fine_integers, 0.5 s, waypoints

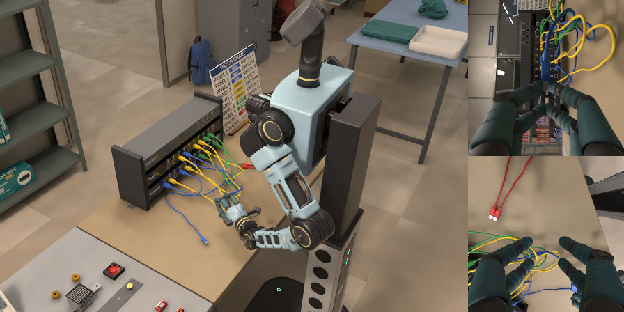R 268 -94 179, 1 -1 -100, -87 49 -1, 36, tips 19 -26 131, 19 26 131, -19 26 131, -19 -26 131. L 285 117 108, 90 -44 -1, 0 0 -100, 1, tips 19 8 131, 19 -9 131, -19 -4 130, -19 5 130. Base. Camera -421 1159 1219, 43 -68 -59, -85 -53 0
26771,-9445,17903,-15917,27079,-143,3567,1878,-2596,13068,1857,2591,13126,-1857,2601,13094,-1857,-2608,13088,28494,11710,10785,-9580,15423,-15316,75,1882,786,13061,1857,-909,13061,-1857,-448,12969,-1857,455,12986,0,0,0

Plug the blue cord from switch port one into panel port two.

26413,4397,14873,-16602,26712,-15,3618,1876,-2617,13072,1857,2627,13132,-1857,2638,13100,-1857,-2646,13095,28593,11747,10748,-9586,15349,-15393,0,1883,-2078,11307,1857,3431,9077,-1857,3352,9567,-1857,-3354,9459,-2,9,0
